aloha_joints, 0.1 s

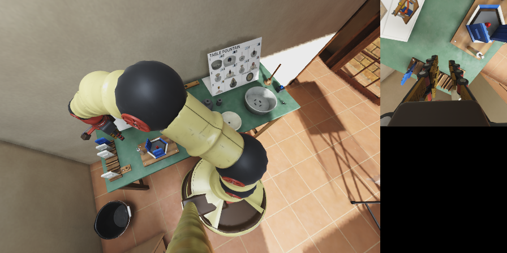R joints -53 16 28 87 0 50 101, 390 471 194, -1 -1 -100, -74 -67 1, 23. Torso joints 255. Camera 35 183 903, 40 -11 -91, -26 -97 1
[-0.919, 0.282, 0.487, 1.511, 0.000, 0.865, 1.758, 0.17, 0.255]

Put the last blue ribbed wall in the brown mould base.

[-0.941, 0.410, 0.438, 1.364, 0.010, 0.922, 1.993, 0.17, 0.255]
